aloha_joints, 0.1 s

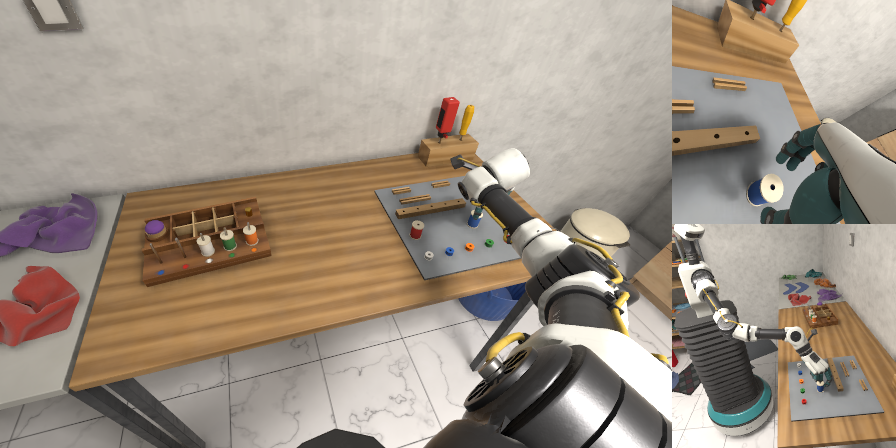R joints 11 62 59 34 -57 49, 361 -778 873, 0 0 -100, 40 -92 0, 49, tips 15 15 124, 24 79 126, 6 79 125, -10 40 66, -22 39 59. Torso joints 348. Base. Head -37 43. Camera 74 -57 1453, 56 -44 -70, -60 -80 2
[0.191, 1.080, 1.035, 0.585, -0.994, 0.860, 0.51, 0.015, 0.015, 0.124, 0.024, 0.079, 0.126, 0.006, 0.079, 0.125, -0.010, 0.040, 0.066, -0.022, 0.039, 0.059, 0.348, 0.000, 0.000, 0.000, -0.643, 0.743]

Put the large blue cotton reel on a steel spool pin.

[0.230, 1.034, 0.972, 0.546, -0.960, 0.828, 0.41, 0.015, 0.020, 0.124, 0.024, 0.073, 0.126, 0.006, 0.074, 0.125, -0.010, 0.040, 0.066, -0.022, 0.040, 0.059, 0.348, 0.000, 0.000, 0.000, -0.641, 0.743]
